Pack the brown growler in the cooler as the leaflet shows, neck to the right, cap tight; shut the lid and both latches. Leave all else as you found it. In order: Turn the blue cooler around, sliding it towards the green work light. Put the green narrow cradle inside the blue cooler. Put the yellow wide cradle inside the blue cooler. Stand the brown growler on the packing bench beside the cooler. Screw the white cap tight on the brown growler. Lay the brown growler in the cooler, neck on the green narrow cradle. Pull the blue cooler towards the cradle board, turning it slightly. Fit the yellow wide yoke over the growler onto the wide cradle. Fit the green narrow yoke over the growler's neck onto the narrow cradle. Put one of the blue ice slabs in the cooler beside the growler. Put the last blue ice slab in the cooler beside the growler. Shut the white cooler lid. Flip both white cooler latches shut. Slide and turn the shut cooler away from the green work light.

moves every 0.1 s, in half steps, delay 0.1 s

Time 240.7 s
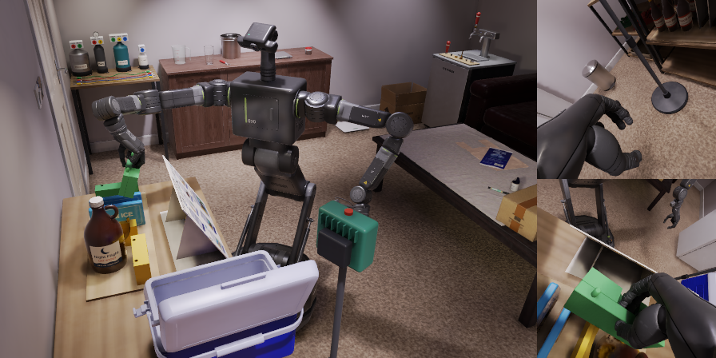C530 R381685594469595495594531516015t515533624i523563625m506563625r490542556l478542551e387651657 L591778592500600500503500600040t515481625i524426625m507425625r490460566l478461559e629663634

B546542521
B542538519
B535532516
B528525513
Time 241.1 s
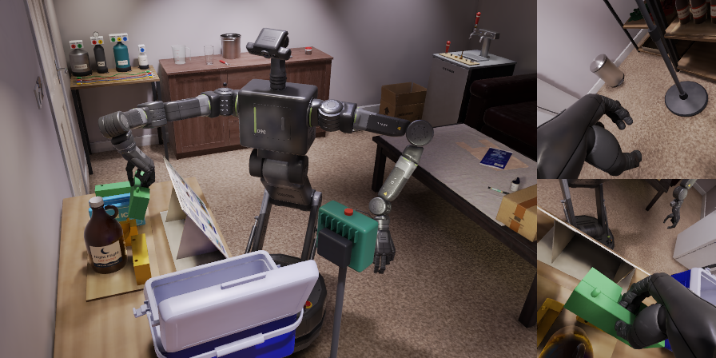C530 R396685563469595493592532522015t515533624i523563625m506563625r490542556l478542551e397651628 L606778573500600500497500600040t515481625i524426625m507425625r490460566l478461559e641663619

R496496509498500500500 B519518509
B510509504
B505504502
B510506503
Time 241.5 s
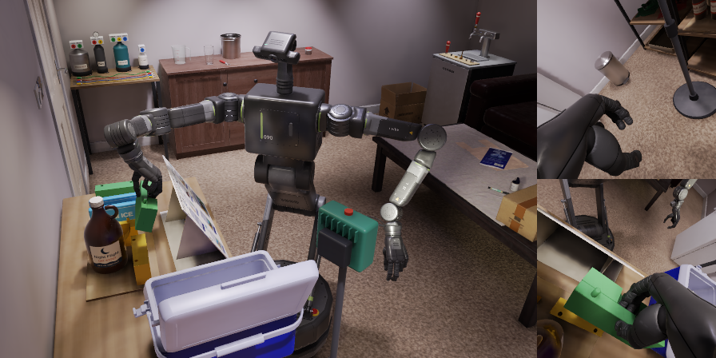C530 R403685552469595492592532524015t515533624i523563625m506563625r490542556l478542551e401651620 L612778567500600500495500600040t515481625i524426625m507425625r490460566l478461559e645663615

B520513506
L502504492 B531520509
B540526512
B548530514
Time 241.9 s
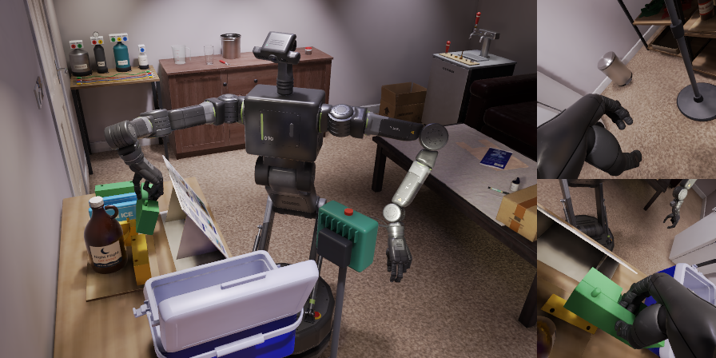C530 R408685538470595491591531526015t515533624i523563625m506563625r490542556l478542551e406651603 L617778557500600500492500600040t515481625i524426625m507425625r490460566l478461559e649663604

B553534515
R500498502 B556536516
B557538517
B557537517
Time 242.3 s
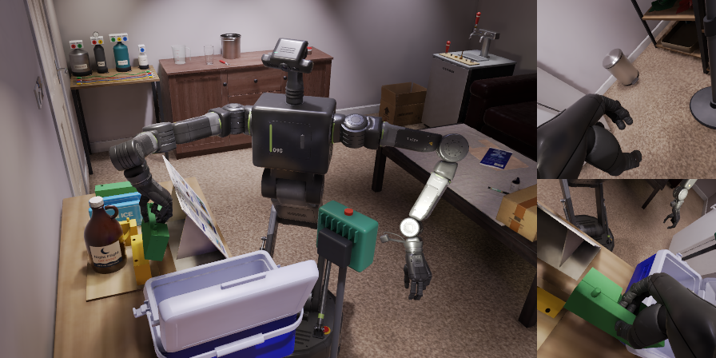C530 R422685506470595490590532530015t515533624i523563625m506563625r490542556l478542551e416651573 L630778535500600500487500599040t515481625i524426625m507425625r490460566l478461559e659663585

B554535516
B549531514
B543528513
B535523510
